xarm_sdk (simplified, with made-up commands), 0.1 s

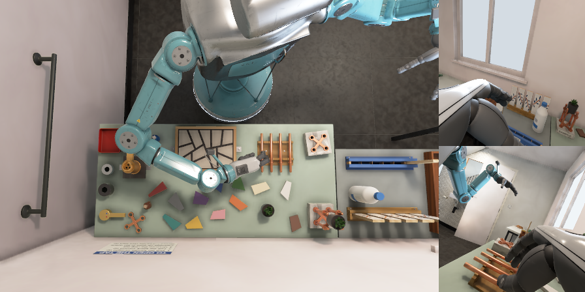R 466 -103 71, -23 56 -80, 30 82 49, 24, tips 15 27 124, 21 66 125, 4 66 125. L 440 375 307, 38 -69 -62, -91 -41 -11, 96, tips 15 12 123, 21 -106 124, 4 -106 125. Base. Camera 496 -254 1111, -10 3 -99, 35 94 -1
right.set_servo_cartesian([466.3, -103.4, 71.2, 148.6, -20.8, 172.1])
right.set_gripper_position(214)
right.move_thumb(15.1, 27.1, 124.1)
right.move_index(20.8, 66.3, 125.3)
right.move_middle(4.2, 66.2, 125.2)
left.set_servo_cartesian([440.4, 375.0, 306.9, -169.9, -51.3, -73.6])
left.set_gripper_position(850)
left.move_thumb(15.1, 11.9, 123.1)
left.move_index(21.2, -105.6, 124.3)
left.move_middle(4.1, -106.2, 125.3)
base.move(0.0, 0.0, 0.0)

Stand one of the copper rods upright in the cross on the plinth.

right.set_servo_cartesian([463.0, -101.1, 61.9, 147.7, -21.6, 172.4])
right.set_gripper_position(215)
right.move_thumb(14.8, 26.8, 124.5)
right.move_index(20.8, 65.9, 125.4)
right.move_middle(4.2, 66.5, 125.2)
left.set_servo_cartesian([440.3, 375.1, 307.0, -169.9, -51.3, -73.7])
base.move(0.0, -0.2, 0.0)
